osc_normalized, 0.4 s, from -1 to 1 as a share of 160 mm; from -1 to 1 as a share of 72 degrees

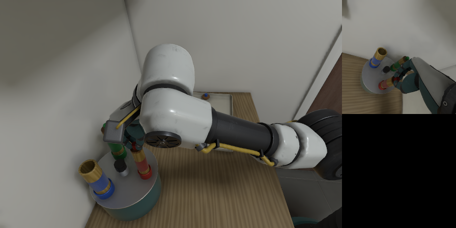R 742 -158 1008, 1 0 -100, 90 -44 1, 7, tips 15 35 124, 23 57 125, 6 58 125, -10 43 56, -22 41 51. Base. Camera 609 91 1325, 11 -74 -67, -99 -6 -9

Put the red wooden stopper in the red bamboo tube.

[-0.001, 0.002, -0.039, 0.000, 0.000, 0.000, 1.00, 0.000, 0.000, 0.000, 0.000, 0.000, 0.000, 0.000, 0.000, 0.000, 0.000, 0.000, 0.000, 0.000, 0.000, 0.000, 0.000, 0.000, 0.000]
